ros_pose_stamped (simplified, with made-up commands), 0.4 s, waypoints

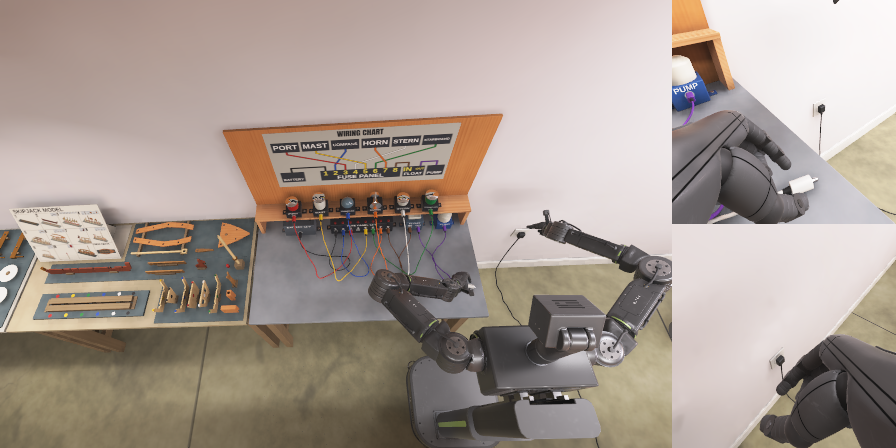R 613 -271 181, 43 47 -77, 34 -87 -34, 12, tips 12 22 105, 13 57 105, 6 37 62, -8 33 55, -18 33 50. L 403 4 63, -15 -55 -82, -96 26 0, 15, tips 12 -20 104, 13 -58 105, 6 -37 62, -9 -34 55, -18 -33 50. Base. Camera -113 492 1538, 50 5 -87, -2 -100 -6
right_pose: {position: {x: 0.6127, y: -0.2713, z: 0.1808}, orientation: {x: -0.933, y: -0.122, z: -0.259, w: 0.219}}
right_gripper: {position: 0.0120}
right_thumb: {thumb_x: 0.0124, thumb_y: 0.0221, thumb_z: 0.1046}
right_index: {index_x: 0.0128, index_y: 0.0568, index_z: 0.1053}
right_middle: {middle_x: 0.0056, middle_y: 0.0365, middle_z: 0.0621}
right_ring: {ring_x: -0.0080, ring_y: 0.0335, ring_z: 0.0552}
right_little: {little_x: -0.0179, little_y: 0.0329, little_z: 0.0502}
left_pose: {position: {x: 0.4030, y: 0.0036, z: 0.0632}, orientation: {x: 0.579, y: -0.759, z: 0.182, w: 0.237}}
left_gripper: {position: 0.0148}
left_thumb: {thumb_x: 0.0124, thumb_y: -0.0202, thumb_z: 0.1042}
left_index: {index_x: 0.0129, index_y: -0.0582, index_z: 0.1051}
left_middle: {middle_x: 0.0056, middle_y: -0.0369, middle_z: 0.0620}
left_ring: {ring_x: -0.0087, ring_y: -0.0338, ring_z: 0.0555}
left_little: {little_x: -0.0180, little_y: -0.0327, little_z: 0.0504}
base: {forward: 0.0000, left: 0.0000, turn_left: 0.000}

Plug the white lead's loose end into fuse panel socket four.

right_pose: {position: {x: 0.6129, y: -0.2712, z: 0.1808}, orientation: {x: -0.933, y: -0.122, z: -0.259, w: 0.218}}
right_gripper: {position: 0.0118}
right_thumb: {thumb_x: 0.0122, thumb_y: 0.0222, thumb_z: 0.1046}
right_index: {index_x: 0.0127, index_y: 0.0563, index_z: 0.1053}
right_middle: {middle_x: 0.0056, middle_y: 0.0366, middle_z: 0.0623}
right_ring: {ring_x: -0.0081, ring_y: 0.0334, ring_z: 0.0553}
right_little: {little_x: -0.0178, little_y: 0.0330, little_z: 0.0504}
left_pose: {position: {x: 0.4188, y: -0.0135, z: 0.0208}, orientation: {x: 0.572, y: -0.764, z: 0.178, w: 0.240}}
left_thumb: {thumb_x: 0.0125, thumb_y: -0.0201, thumb_z: 0.1042}
left_middle: {middle_x: 0.0056, middle_y: -0.0369, middle_z: 0.0621}
left_ring: {ring_x: -0.0088, ring_y: -0.0339, ring_z: 0.0546}
left_little: {little_x: -0.0178, little_y: -0.0327, little_z: 0.0505}
base: {forward: 0.0001, left: 0.0000, turn_left: 0.000}
